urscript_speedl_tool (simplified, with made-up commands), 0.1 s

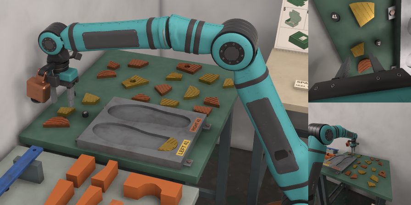R -309 875 1445, 0 100 0, 92 0 -40, 53. Camera 930, 0 52 85, 100 1 0

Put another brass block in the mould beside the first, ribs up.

speedl(in_tool([0.005, 0.004, 0.030, 0.00, 0.00, 0.00]), a=5)
rq_move(132)
